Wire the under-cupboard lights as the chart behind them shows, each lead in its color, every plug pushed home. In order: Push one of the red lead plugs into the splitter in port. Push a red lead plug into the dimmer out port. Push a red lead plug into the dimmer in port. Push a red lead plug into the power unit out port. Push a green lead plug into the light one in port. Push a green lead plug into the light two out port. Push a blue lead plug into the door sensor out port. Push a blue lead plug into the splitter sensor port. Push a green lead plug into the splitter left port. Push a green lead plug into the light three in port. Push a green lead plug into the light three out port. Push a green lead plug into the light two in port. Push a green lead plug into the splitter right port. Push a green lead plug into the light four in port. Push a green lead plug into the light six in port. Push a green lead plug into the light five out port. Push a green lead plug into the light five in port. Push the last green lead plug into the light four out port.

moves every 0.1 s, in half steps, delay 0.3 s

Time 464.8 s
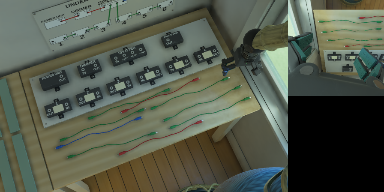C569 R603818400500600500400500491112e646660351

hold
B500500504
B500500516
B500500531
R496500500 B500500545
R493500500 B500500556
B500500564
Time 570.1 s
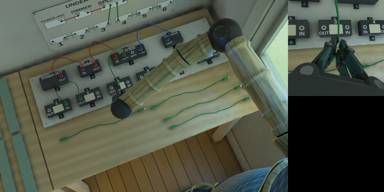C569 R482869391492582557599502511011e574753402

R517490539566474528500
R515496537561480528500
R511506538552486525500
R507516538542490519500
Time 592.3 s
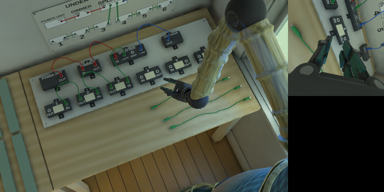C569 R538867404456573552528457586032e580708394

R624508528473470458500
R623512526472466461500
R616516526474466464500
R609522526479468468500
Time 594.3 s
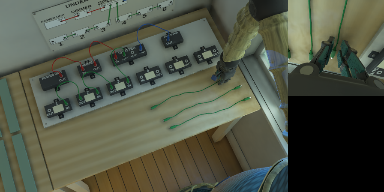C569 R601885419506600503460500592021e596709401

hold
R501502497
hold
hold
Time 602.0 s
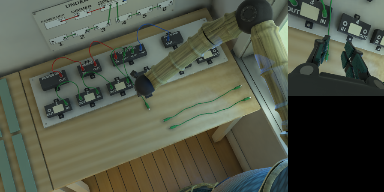C569 R506867399498595531591489540042e594734408

R500528493496498500500
hold
hold
hold
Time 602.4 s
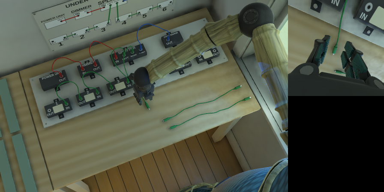C569 R506877391500600501588499548042e598746411

hold
R503516501500502500478
R507530500498506501500
R507530500
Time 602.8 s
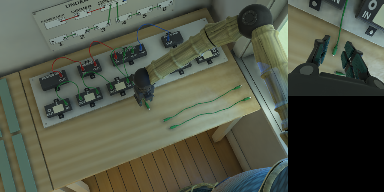C569 R506878391500600501588500548042e598747411

R503520501
R500516500
R499514498
R500512500
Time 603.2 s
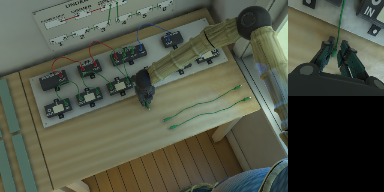C569 R507883392500600500589500546020e598750411

R500508500500500500480
hold
R500500500
hold
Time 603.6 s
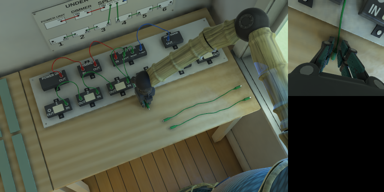C569 R507886391500600500589500546020e597752411

hold
hold
R500478500503500501500
R500454504507502500500
R501438513527508502500e488434491
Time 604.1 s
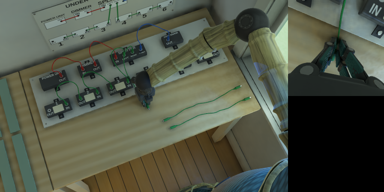C569 R507887392500600500589500546011e597753411

R502438520547512504500e462418479
R502448522561512505500e440428471
R501458525570510507500
R500466531573504510500
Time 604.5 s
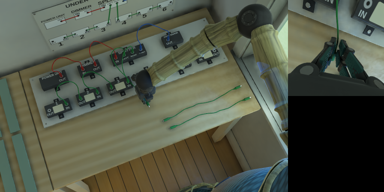C569 R507879393498600509590497543011e597744410

R501472532573496512500
R500476531570490519500
R499480529567484525500
R498486532563476532500
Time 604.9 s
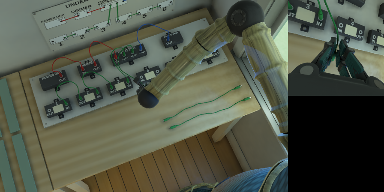C569 R508869399494583555593485533011e584732404

R495490531559472537500
R497498530552472539500e474562495
R494504529542474538500e496580505
R491514531531480533500e526590520
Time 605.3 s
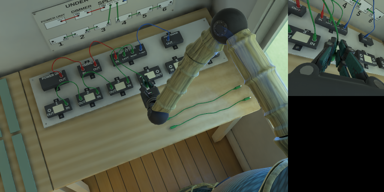C569 R508864407473545585592486536011e572737399

R494524532522486524500
R495528526513490513500
R491524517e533548515
R493514509e535536516
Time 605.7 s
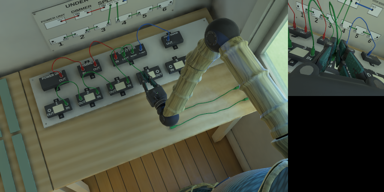C569 R506864412452511587587497549011e572753401

R502506503500500500500
hold
R499500498
hold
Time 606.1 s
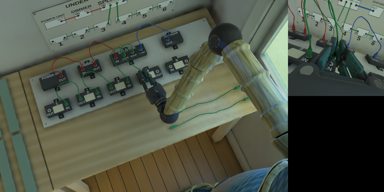C569 R504869418447500585585500553011e577763403

R500500500
R499504498
R497508499
R499514498
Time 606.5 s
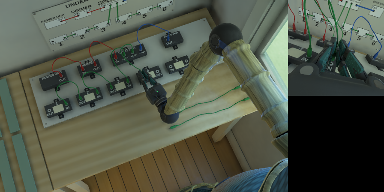C569 R504870418447500585585500553011e577763403

R501516497
R499518498
R500520500
R500524500e515524505
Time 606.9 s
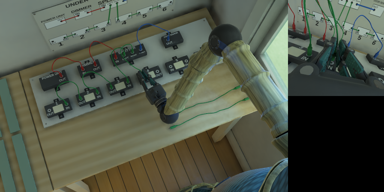C569 R504871418447500585585500553011e577765403

R500522500e524528509
R500518500e524522509
R500512500e519508508
R500504500e510494505
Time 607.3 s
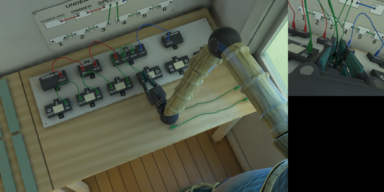C569 R504874418447498585585500553011e578769403

R500502500
hold
hold
R500500500500500500500
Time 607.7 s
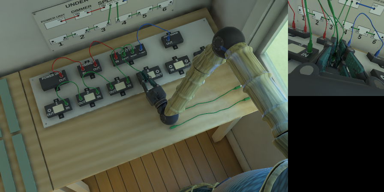C569 R504874418447498585585500553011e581770404

hold
hold
hold
R500500500500500500513
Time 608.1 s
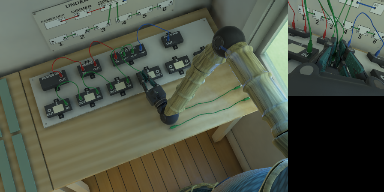C569 R504874418447499585585500553011e581770404

hold
hold
hold
hold
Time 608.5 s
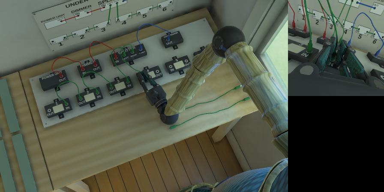C569 R504874418447499585585500553023e581770404

R501500497
R503500493499500498500
R508500486
R512496481
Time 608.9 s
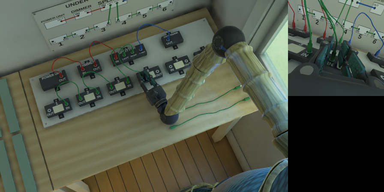C569 R504874418447499585585500553024e581770404

R519490481
R533480485502498496500
R561474477514490480500
R585474470522482463500
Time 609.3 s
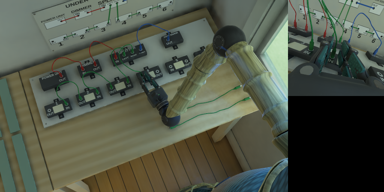C569 R506874415447500585585500553024e582770405

R597480474529478452500
R599486482530478445500e465426484
R598490488527482440500e456424477
R597490491526486438500e463432478
